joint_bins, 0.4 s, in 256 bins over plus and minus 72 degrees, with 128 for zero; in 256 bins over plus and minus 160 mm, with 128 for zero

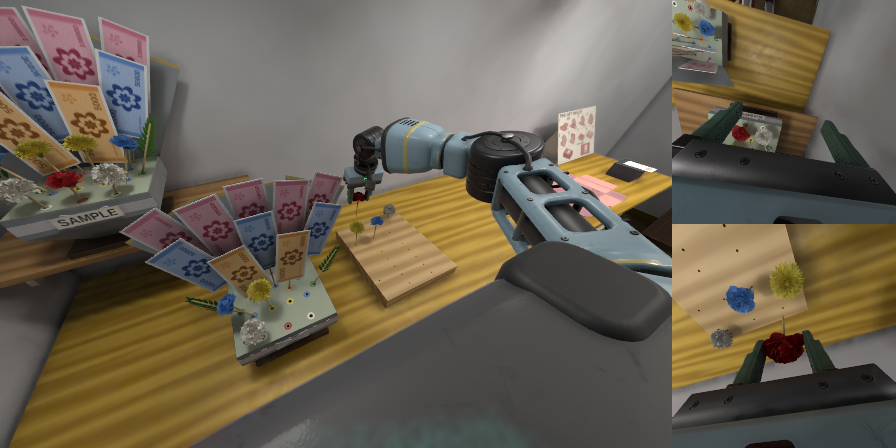R joints 102 39 -108 59 -84 69 -153, 619 -377 216, 20 -2 -98, 13 99 1, 51. L joints 137 35 -107 53 -68 115 -162, 500 358 571, 0 1 -100, 1 100 1, 110. Torso joints 517. Base. Head -26 41. Camera 87 -37 650, 68 -33 -66, -43 -90 0

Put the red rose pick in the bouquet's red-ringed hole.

143 147 126 167 127 132 128 104 129 128 128 129 128 128 128 255 127 128 128 128 128 128
